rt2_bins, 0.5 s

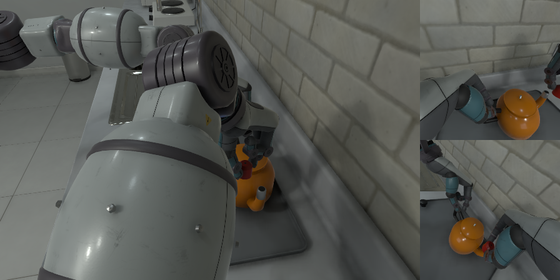R 887 92 168, 2 0 -100, 93 36 2, 8, tips 20 37 152, 23 78 154, 9 55 80. L 934 276 119, -3 -50 -86, -100 7 -1, 0, tips 22 -45 153, 25 -71 155, 9 -55 93. Camera 729 -252 520, 20 76 -62, 96 -26 -1

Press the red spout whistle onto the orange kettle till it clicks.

0 149 116 129 127 128 130 255 128 128 128 128 128 128 128 128 128 128 128 128 128 128 128 255 128 128 128 128 128 128 128 128 128
